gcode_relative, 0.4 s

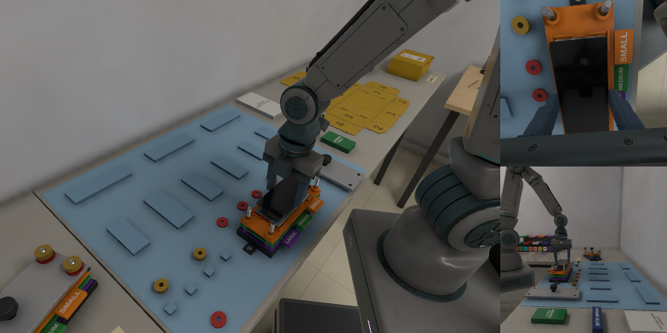R 332 -116 91, 0 -1 -100, -83 56 -1, 62. Base. Camera 412 360 543, 0 -77 -63, -99 -7 9

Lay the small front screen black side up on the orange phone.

G91 G1 X-1.0 Y0.5 Z-10.3 A0.1 B0.2 C-0.1 S58.6
